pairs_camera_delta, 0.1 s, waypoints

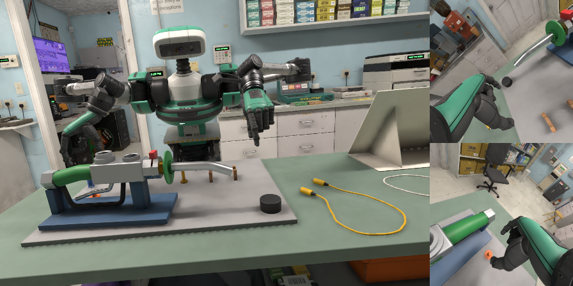R -369 46 688, 13 98 18, -94 18 -30, 39, tips 15 10 124, 15 83 126, 7 44 74, -10 40 66, -22 39 59. L 110 -15 689, 8 97 25, -3 -24 97, 52, tips 15 0 124, 15 -92 125, 6 -43 74, -10 -41 66, -22 -39 60. Base. Camera 329, -9 -96 -26

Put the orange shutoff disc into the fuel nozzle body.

R: position x=-2 y=+29 z=+17 rotation rx=+4.1 ry=+15.9 rz=+4.7 grip=+1 thumb thumb_x=+0 thumb_y=+0 thumb_z=+0 index index_x=+0 index_y=+0 index_z=+0 middle middle_x=+0 middle_y=+0 middle_z=+0 ring ring_x=+0 ring_y=+0 ring_z=+0 little little_x=+1 little_y=+0 little_z=+0 | L: position x=-1 y=+0 z=-1 rotation rx=+0.0 ry=-0.2 rz=+0.6 grip=+1 thumb thumb_x=+0 thumb_y=-1 thumb_z=+0 index index_x=+0 index_y=+0 index_z=+0 middle middle_x=+0 middle_y=+0 middle_z=+0 ring ring_x=+0 ring_y=+0 ring_z=+0 little little_x=+0 little_y=+0 little_z=-1 | base forward=+0 left=+0 turn_left=+0.0
